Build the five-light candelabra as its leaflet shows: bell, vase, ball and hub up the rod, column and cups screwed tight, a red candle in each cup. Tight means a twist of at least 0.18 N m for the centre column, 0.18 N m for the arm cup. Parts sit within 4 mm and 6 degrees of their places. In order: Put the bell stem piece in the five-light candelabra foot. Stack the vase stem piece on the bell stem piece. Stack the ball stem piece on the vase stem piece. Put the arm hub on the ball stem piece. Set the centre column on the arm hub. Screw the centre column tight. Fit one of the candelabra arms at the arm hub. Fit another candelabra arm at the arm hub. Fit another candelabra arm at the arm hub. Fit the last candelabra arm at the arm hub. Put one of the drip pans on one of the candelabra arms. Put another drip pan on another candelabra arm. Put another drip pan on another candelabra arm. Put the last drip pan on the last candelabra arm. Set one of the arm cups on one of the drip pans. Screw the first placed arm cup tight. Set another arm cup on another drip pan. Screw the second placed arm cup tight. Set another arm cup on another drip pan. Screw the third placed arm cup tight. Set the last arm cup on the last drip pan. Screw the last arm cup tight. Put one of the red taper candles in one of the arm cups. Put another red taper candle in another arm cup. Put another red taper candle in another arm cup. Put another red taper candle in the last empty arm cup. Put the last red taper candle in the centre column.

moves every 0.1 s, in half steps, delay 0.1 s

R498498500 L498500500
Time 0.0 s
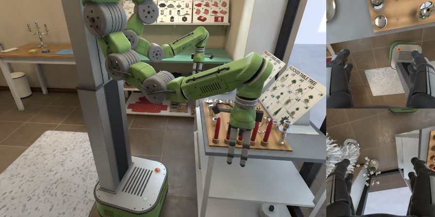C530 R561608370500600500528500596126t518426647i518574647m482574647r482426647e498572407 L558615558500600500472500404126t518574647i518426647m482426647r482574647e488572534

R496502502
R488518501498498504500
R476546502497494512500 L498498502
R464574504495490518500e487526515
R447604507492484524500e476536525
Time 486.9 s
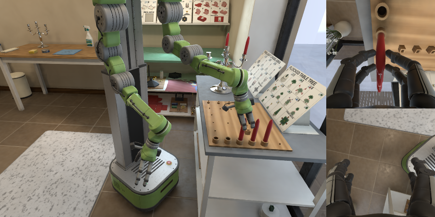C530 R475679409463592487485508599126t518426647i518574647m482574647r482426647e451593471 L602637443535594497509500600019t519517647i518482647m482484647r482517647e538569509

Lt500490497i500512496m500508496r500492496
Lt500489496i500515494m500511495r500489495
hold
Lt500490496i500516494m500506498r500494498
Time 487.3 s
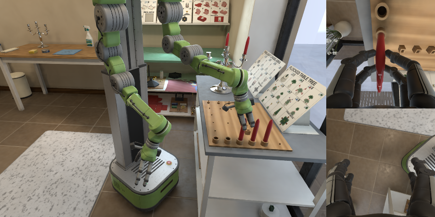C530 R475679409463592487485508599126t518426647i518574647m482574647r482426647e451593471 L602637443535594497509500600016t519515647i518483647m482492644r482509644e538569509

hold
hold
L500474502
L500448504
L506422506
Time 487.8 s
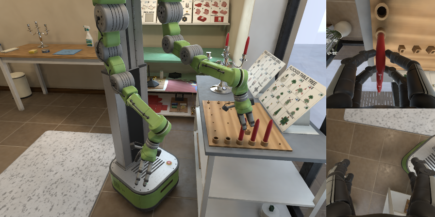C530 R475679409463592487485508599126t518426647i518574647m482574647r482426647e451593471 L602636443535594498509499600016t519515647i518484647m482494643r482507643e538569509

L511414515
L526406530
L541408545
L554416558502498502500
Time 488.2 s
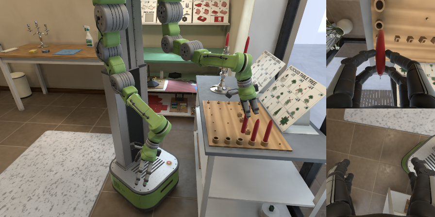C530 R475679409463592487485508599126t518426647i518574647m482574647r482426647e451593471 L605619445535594497509500600016t519515647i518484647m482494643r482507643e539563511

L560422564
L564430568500498500500
L565436572
L567440575
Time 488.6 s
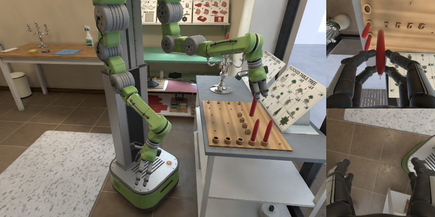C530 R475679409462592487485508599126t518426647i518574647m482574647r482426647e451593471 L617603458534594497508500600016t519515647i518484647m482494643r482507643e544558516

L567442577502498500500
L567448579
L567448579500498500500t500491497i500513496m500502500r500499500
L565448578t500494498i500509497m500498501r500502501
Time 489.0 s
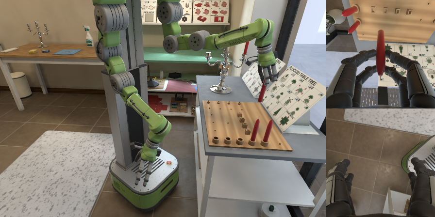C530 R475679409463592487485508599126t518426647i518574647m482574647r482426647e451593471 L631591473534594498507500600015t519515647i518484647m482494643r482507643e551553520

L565448580500498498500t500495498i500507497m500496501r500504501
L563452582i500508498m500497501r500503501
L563452584
L559454586500498500500
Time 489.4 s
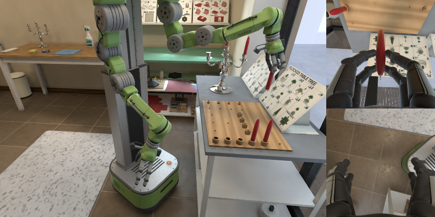C530 R475679409463592487485508599126t518426647i518574647m482574647r482426647e451593471 L645581490534594498506500600016t519516647i518484647m482491644r482510644e559547526

L556456590
L554458592
L552460594502498498500
L548462595t500494498i500509497m500501500
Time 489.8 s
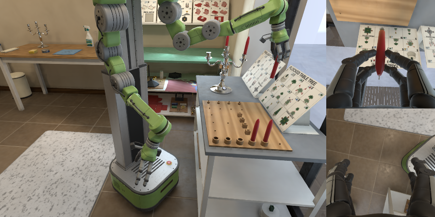C530 R475679409462592487485508599126t518426647i518574647m482574647r482426647e451593471 L658572508534594498505500600016t519515647i518484648m482490645r482510645e568540533

L546462599500498498500e537474541
L542464601t500493498i500510496m500502499r500498499e539484543
L537466603t500495498i500508497m500499500r500501500e537484545
L529468604m500499500e529480548
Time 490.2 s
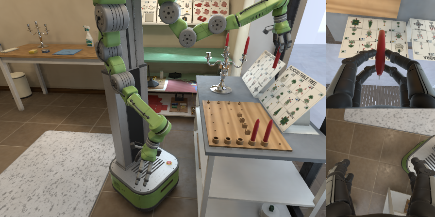C530 R475679409463592487485508599126t518426647i518574647m482574647r482426647e451594472 L668565529534594499504500600016t519515647i518484647m482491645r482510644e576534541

L521468608500498498500r500501500e523476550
L513470609e517478551
L507472611e517480553
L503474610502498500500
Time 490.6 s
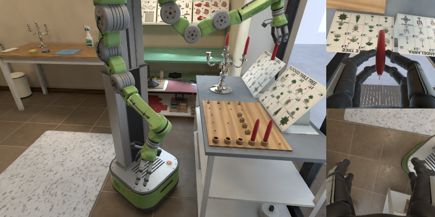C530 R475679409462592487485508599126t518426647i518574647m482574647r482426647e451593471 L674559551534594499503500600016t519516647i518484647m482491645r482511644e581530552

L501476612
L499474612500498498500
L493476612500498498500e508488559
L485478611e504492556
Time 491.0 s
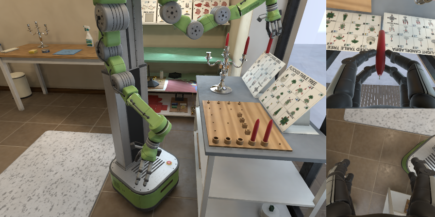C530 R475679409462592487485508599126t518426647i518574647m482574647r482426647e451593471 L675554575534594499503500600016t519516647i518484647m482491645r482510644e583524564

L475480611e496490556
L465480608502498500500e488490555
L453480603
L438486594500498500500
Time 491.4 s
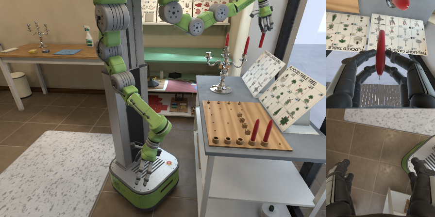C530 R475679409462592487485508599126t518426647i518574647m482574647r482426647e451593471 L671551598534594500502500600016t519516647i518484647m482491645r482510644e582522576

L424488583
L411492570500498500500
L400496560t500493498i500510496m500502499r500498500
L394502551t500492497i500512495m500503498r500497499
